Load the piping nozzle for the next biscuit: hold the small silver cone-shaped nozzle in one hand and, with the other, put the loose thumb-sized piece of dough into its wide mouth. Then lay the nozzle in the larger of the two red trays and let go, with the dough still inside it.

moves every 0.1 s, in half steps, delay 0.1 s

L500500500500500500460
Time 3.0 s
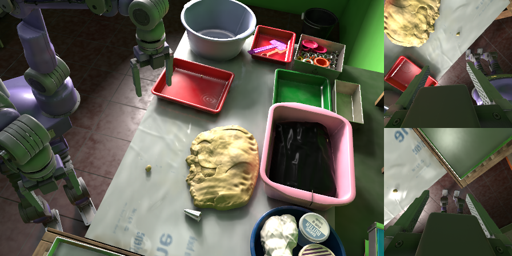C552 R431686337500600500413500451080e346637393 L484664411500600500413500451080e393622454

L503506495500498500500
L507514488500496500500
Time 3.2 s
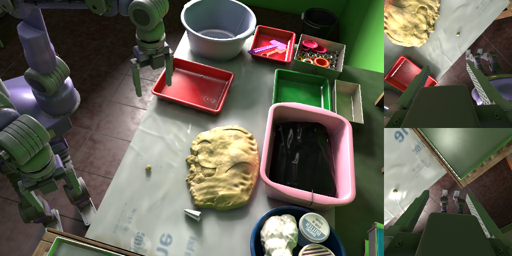C552 R431686337500600500413500451080e346637393 L484664411500600500413500451080e393622454

L513528473500492500500
L521542459500488500500
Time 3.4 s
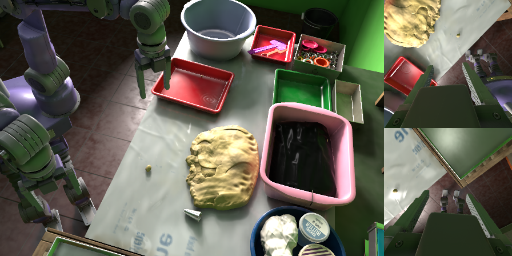C552 R431686337500600500413500451080e346637393 L485668408500600500415500448047e395622453

L529556448500484500500
L532566439500482500500
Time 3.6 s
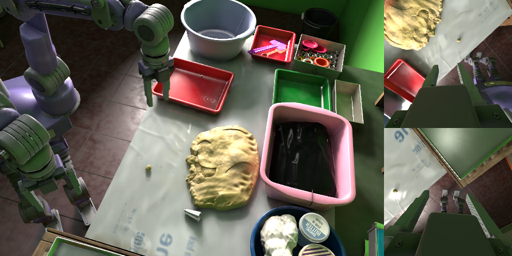C552 R431686337500600500413500451080e346637393 L487672404500600500417500444040e396623452

L535570434500480500500
L535572432500480500500
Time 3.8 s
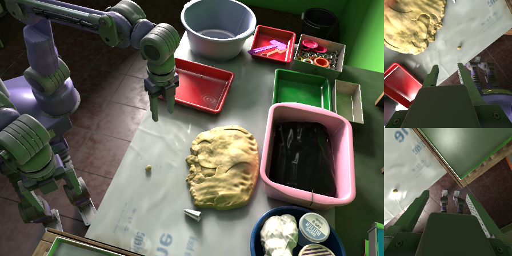C552 R431686337500600500413500451080e346637393 L492682395500600500423500437040e403625448

L535572432498480501500
L535572432498480501500
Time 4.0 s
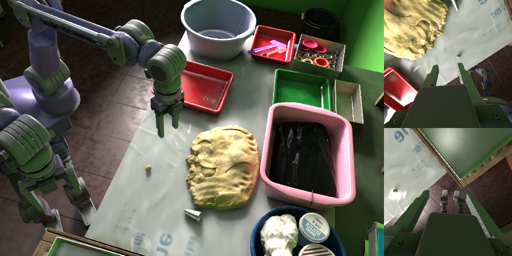C552 R431686337500600500413500451080e346637393 L496690387500600500428500431040e409628444

L537572433500480500500
L537572431500480500500
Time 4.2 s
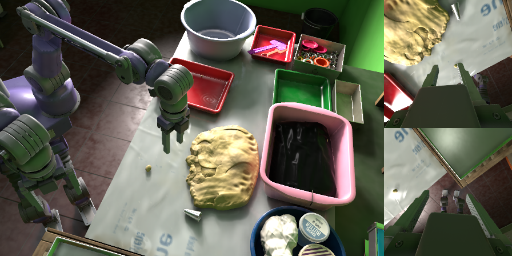C552 R431686337500600500413500451080e346637393 L499696382499600500432500427040e412630441

L535572432500480500500
L535572432500480500500
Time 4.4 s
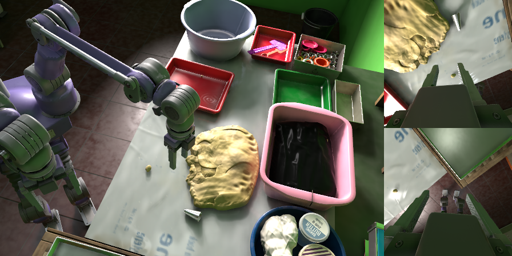C552 R431686337500600500413500451080e346637393 L503704374499600500438500422040e418634436

L535570434498480501500
L535570434498482501500
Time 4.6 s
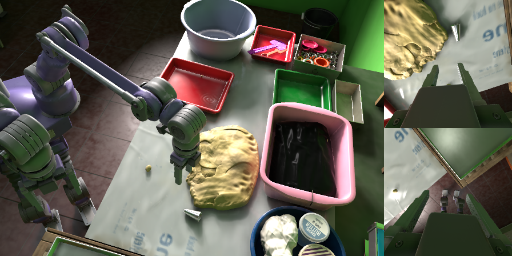C552 R431686337500600500413500451080e346637393 L507712367499600500444500417040e424640431

L533566441500486500500
L527556449499488498500
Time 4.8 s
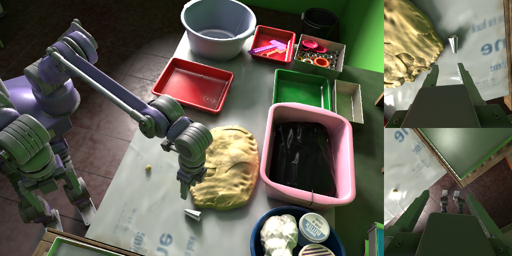C552 R431686337500600500413500451080e346637393 L511720359499600500450499413040e429647425

L520540461499492498500
L512526476500494500500
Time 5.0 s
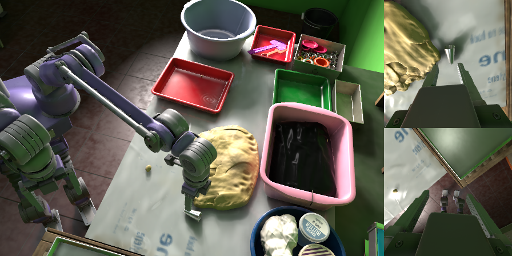C552 R431686337500600500413500451080e346637393 L514726354499600500454500411040e434654421

L507514488
hold
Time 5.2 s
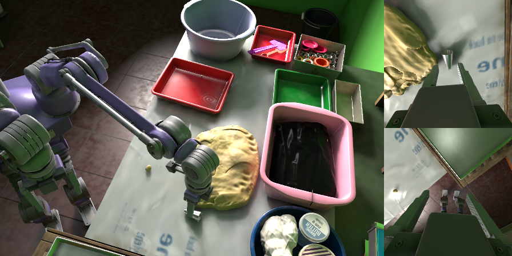C552 R431686337500600500413500451080e346637393 L515728352499600500455500411040e436659419

hold
L498500501500500500496
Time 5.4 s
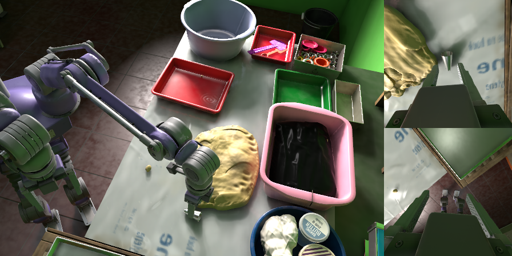C552 R431686337500600500413500451080e346637393 L515728352499600500455500411040e436660418

L498510501500498500500
L498522499498496499500
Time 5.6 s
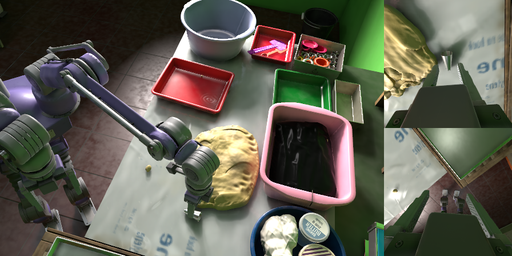C552 R431686337500600500413500451080e346637393 L515729352499600500456500410036e436660418

L498538499498496499500
L498548499500496500500
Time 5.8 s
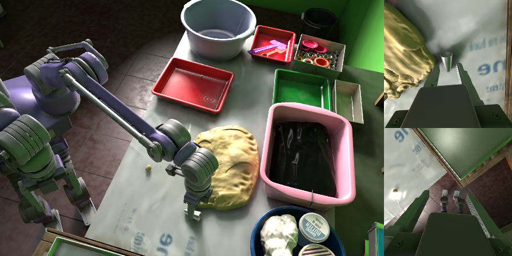C552 R431686337500600500413500451080e346637393 L515732352499600499457499410036e436659419

L499544498
L500532500
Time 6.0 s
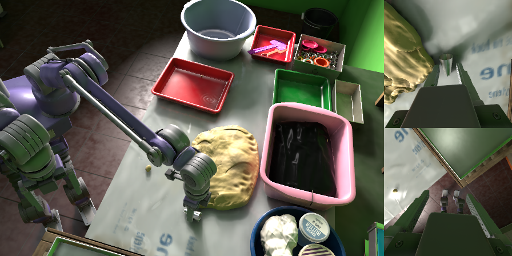C552 R431686337500600500413500451080e346637393 L514737351499600499458499409036e436659418

L498518501
L500508500
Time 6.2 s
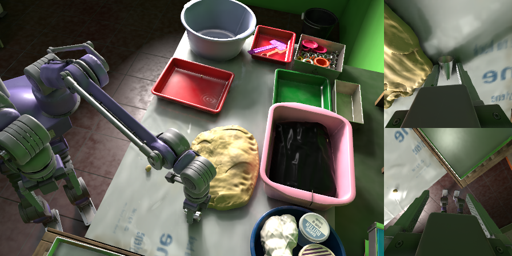C552 R431686337500600500413500451080e346637393 L514741351499600499458499409036e436660418

L500502500
hold
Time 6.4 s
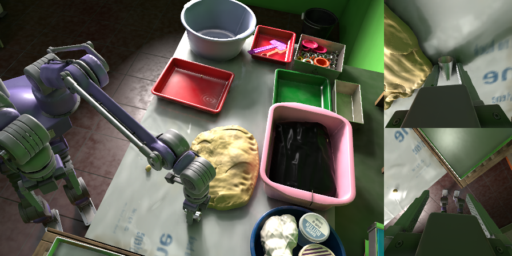C552 R431686337500600500413500451080e346637393 L514741351499600499458499409036e436660418

L500500500500500500483
hold
hold
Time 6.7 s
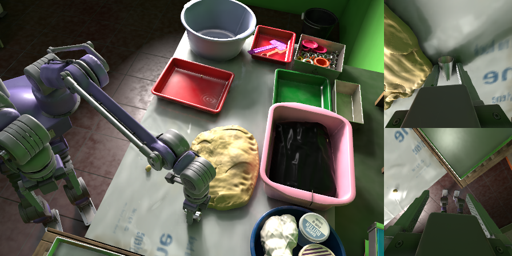C552 R431686337500600500413500451080e346637393 L514741351499600499458499409036e436660418

hold
hold
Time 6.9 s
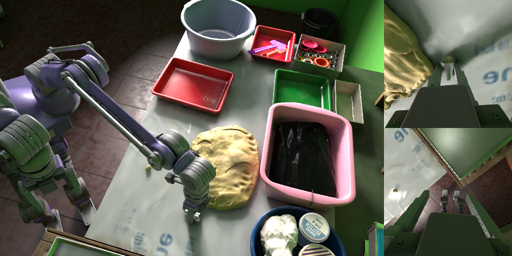C552 R431686337500600500413500451080e346637393 L514741351499600499458499409025e436660418

hold
L500500500500500500492
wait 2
L500490500
L501478502
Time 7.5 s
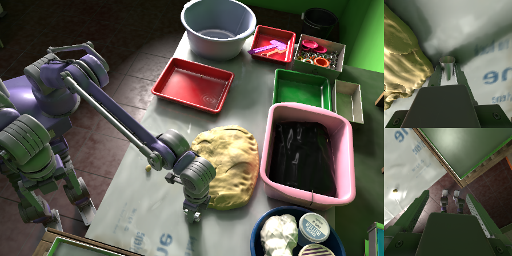C552 R431686337500600500413500451080e346637393 L514741351499600499458499409025e436660418

L500460506495504497500
L499444513492508494500
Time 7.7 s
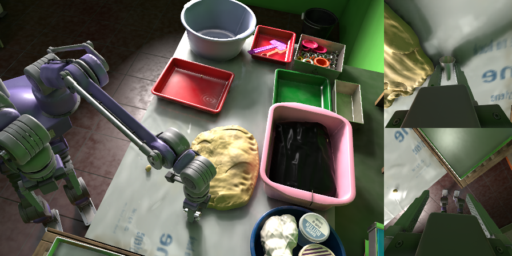C552 R431686337500600500413500451080e346637393 L514738352500600499458499409025e435658419

L497436520488514493500
L499438525485518490500
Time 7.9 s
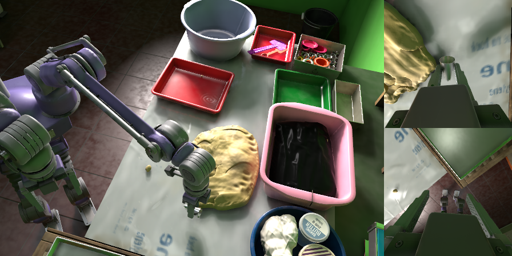C552 R431686337500600500413500451080e346637393 L514731353502600495454497411025e432652423

L500452529482522488500
R501502502500500500462 L498468530480526487500
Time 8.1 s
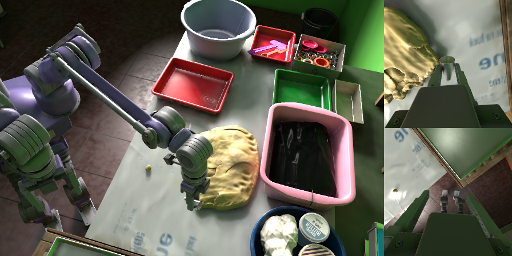C552 R431686337500600500413500451080e346637393 L514724356506599488447493415025e428645428

R507506509500498500500 L499484532478526488500
R516514518 L498496530478526488500
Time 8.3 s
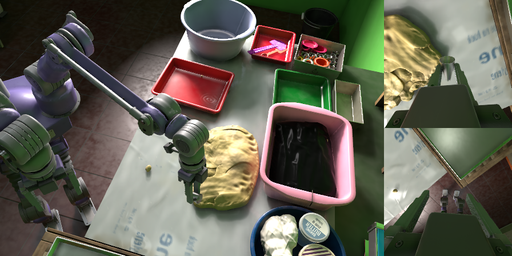C552 R431686337500600500413500451075e346637393 L514722359508598482441490420025e426642430

R528526532500494500500 L498502530477526486500
R538536545500492500500 L498502530477526486500
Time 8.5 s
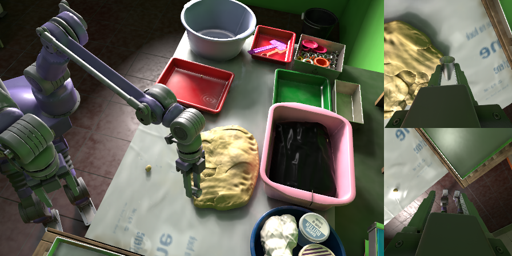C552 R434688340500600500414500450042e346637394 L514721363511595470430486430025e421635437

R548544559500490500500 L498500528480526487500
R554550566500488500500 L496500528480528487500
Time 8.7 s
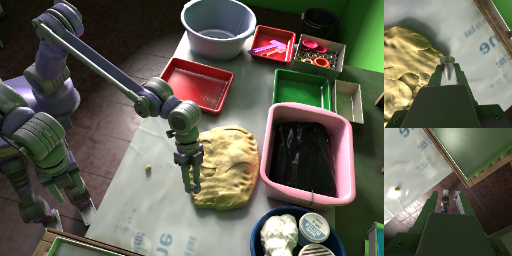C552 R437692344500600500415500447042e347637395 L513721366513592463425485436025e420634438

R557554569500488500500 L496502530478528488500
R558554571500488500500 L496500530477526486500
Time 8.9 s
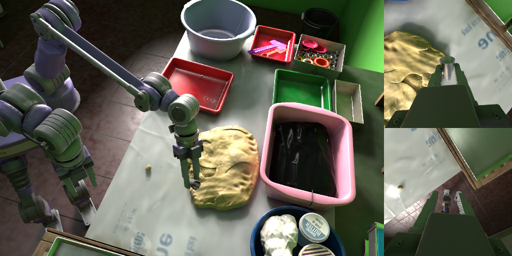C552 R443697351500600500417500444042e350638396 L513721369513588454417484446025e418632441

R558552571501488498500 L496500530477526486500
R557554569501488498500 L494500531480526487500
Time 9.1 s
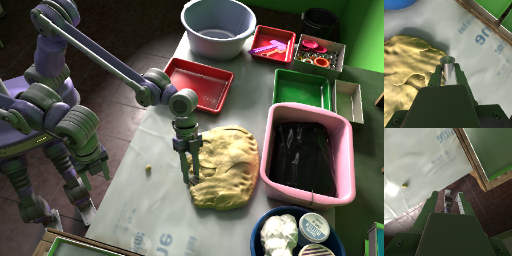C552 R449703359500600499420499440042e353639398 L512722372513583445412484456025e417631444

R557554569500488500500 L494500529480528487500
R559554568500488500500 L494500529478528488500
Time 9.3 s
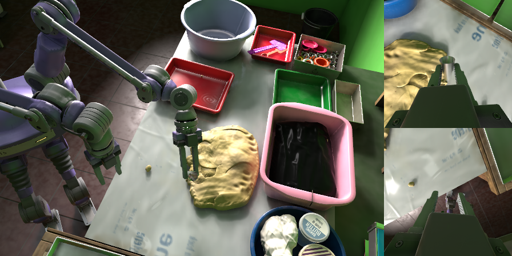C552 R456709367501600500423500436042e357641400 L512721376511577438407486466025e417630446

R559554568500488500500 L494500531478526488500
R555552568500490500500 L494500531477526486500
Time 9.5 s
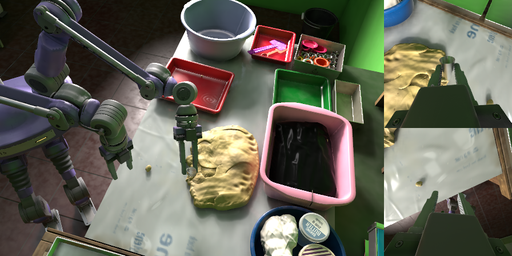C552 R462715375500600500426500433042e362645402 L511721379508571430403488477025e419631447

R549548563502492499500 L494498531477528486500
R545542554502492499500 L492498531480528487500
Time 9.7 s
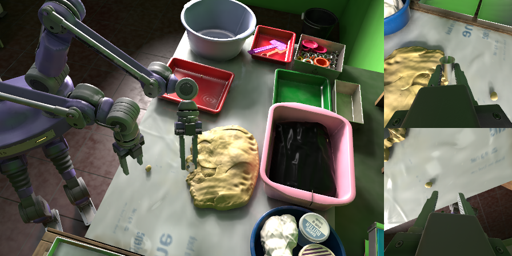C552 R470723384500600499430500429042e369651405 L510721383503563422401494491025e423632449

R534532540500494500500 L492500529480524487500
R522520527 L493500527480522489500
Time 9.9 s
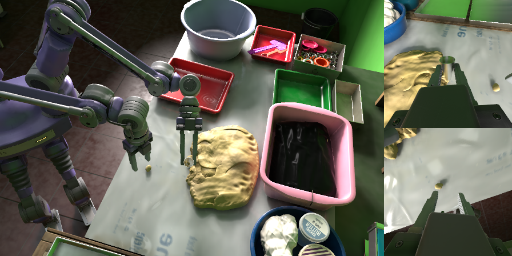C552 R474726388500600500431500427042e371654406 L510721386499558418400497499025e424633449

R510510512499498498500 L494500523485518492500
R503504503 L496500516490514495500
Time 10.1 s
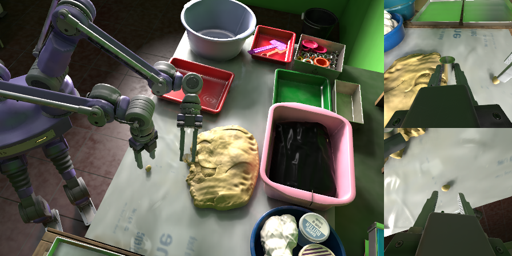C552 R476729391500600500432500427042e374656407 L509721389495551414400502507025e428635451

L498500509495508495500
hold
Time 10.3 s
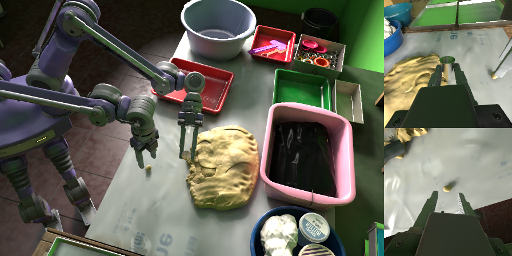C552 R477729392501600499433500426042e374656407 L508721391491548413401505513025e431637452

hold
hold
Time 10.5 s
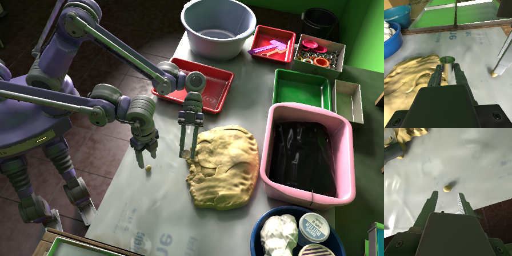C552 R477729392501600499433500426042e374656407 L508721391491547412401506514025e431637452

R500510500
R498524501502500501500
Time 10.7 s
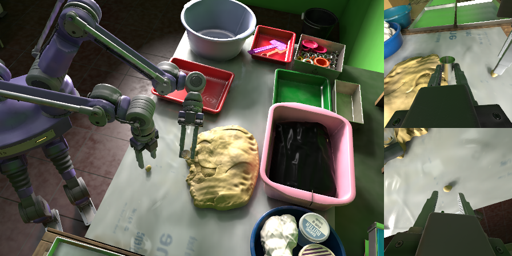C552 R477730392501600499433500426042e374656407 L508721391491547412401506514025e431637452

R498538501
R500546500
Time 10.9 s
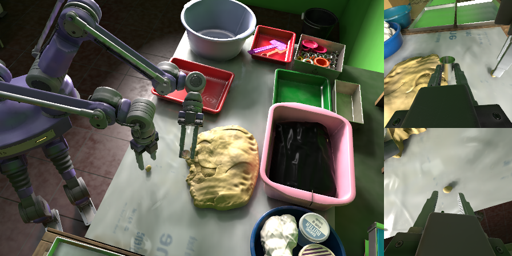C552 R477733392500600501433501426042e374657407 L508721391491547412401506514025e431637452

R500540500
R500528500
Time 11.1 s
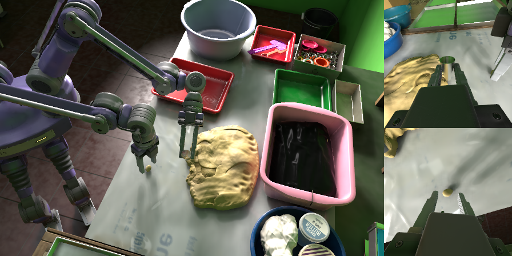C552 R477738392500600501433501426042e375658407 L508721391491547412401506514025e431637452

R500516500
hold
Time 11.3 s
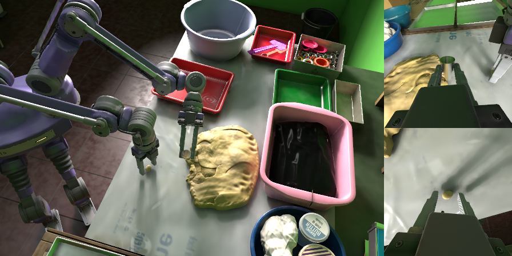C552 R477741392500600501433501426042e375659407 L508721391491547412401506514025e431637452

hold
R500500500500500500474
hold
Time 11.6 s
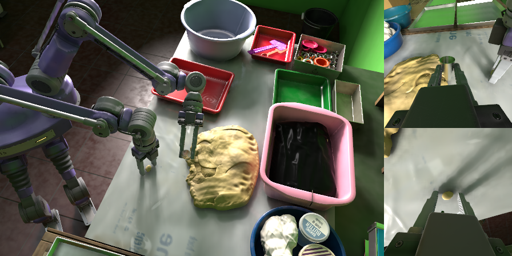C552 R477741392500600501433501426042e375659407 L508721391491547412401506514025e431637452

hold
hold
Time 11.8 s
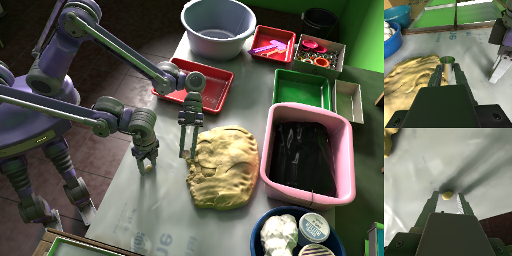C552 R477741392500600501433501426033e375659407 L508721391491547412401506514025e431637452

hold
hold
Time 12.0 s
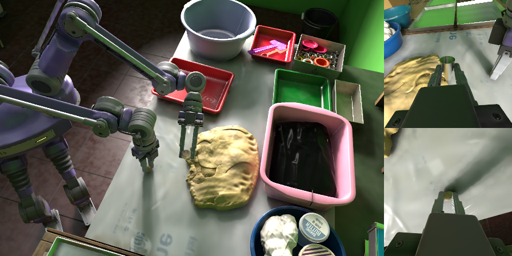C552 R477741392500600501433501426016e375659407 L508721391491547412401506514025e431637452

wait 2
R500492500
R501480502
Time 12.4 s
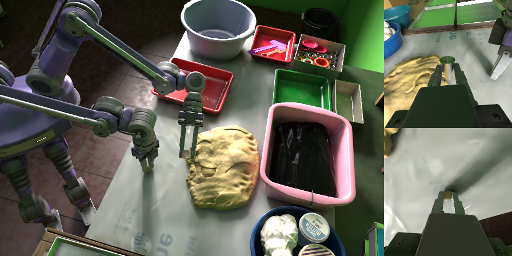C552 R477741392500600501433501426016e375659407 L508721391491547412401506514025e431637452

R502462506503500497500
R505442509509500495500 L498500501
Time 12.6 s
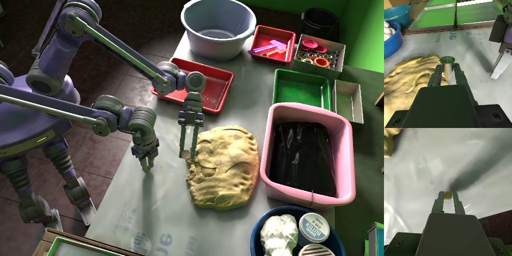C552 R477738392501600501433501426016e374657407 L508721391491547412401506514025e431637452

R509424516512500492500 L487498506
R510412522516500491500 L475500513501500502500
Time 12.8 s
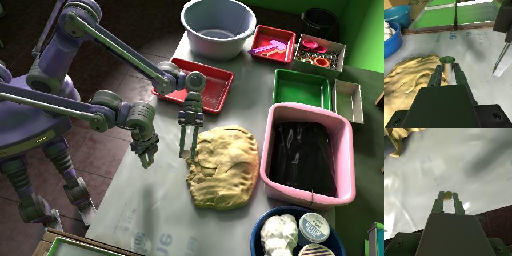C552 R477733393502600504433504426016e374656407 L508721391491547412401506514025e431637452

R512410526520500490500 L457500525
R512418528521500488500 L438500532503500503500
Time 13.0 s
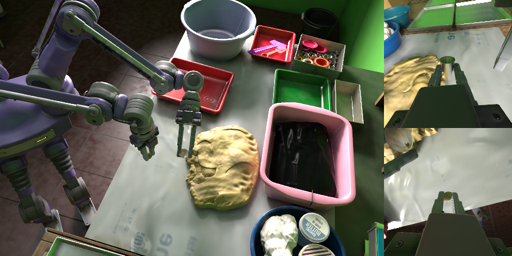C552 R478723396505599510433511427016e372655406 L506721393490547412401505514025e429635452

R512436526521500488500 L426500540503498503500
R510454520518500491500 L419500544503498503500
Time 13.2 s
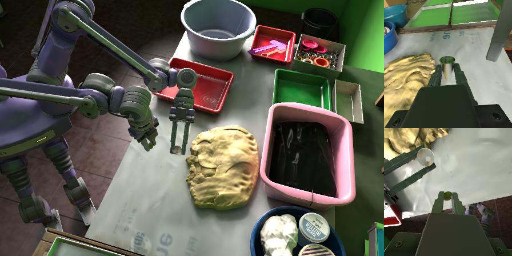C552 R480713399510598518434520428016e371653406 L499721396490548413401504513025e425633453

R508474512512500492500 L429500537
R505490509507500496500 L449500527
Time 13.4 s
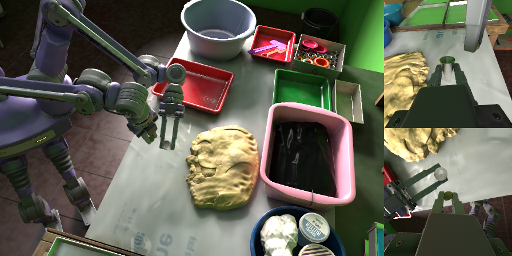C552 R481707401514596526435528430016e370653405 L488721402491549413401503512025e416628455

L471500515501502502500
L488500508
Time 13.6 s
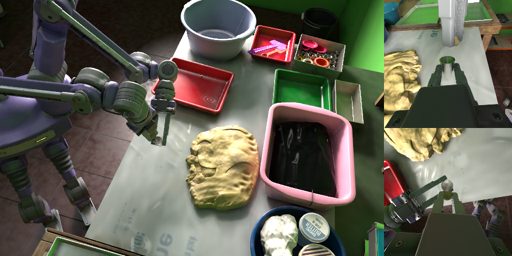C552 R481707402515595527435530430016e370653405 L484721404491549413401503512025e415627455

L497500503501500502500
hold
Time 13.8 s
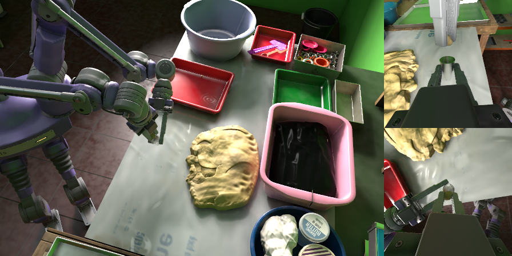C552 R481707402515595528435530430016e370653405 L482721405490549413401502513025e414627455

hold
R501508502
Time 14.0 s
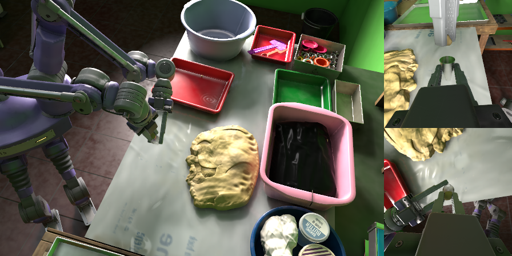C552 R481707402515595528435530430016e370653405 L482721405490549413401502512025e414627455

R502516506
R502524508
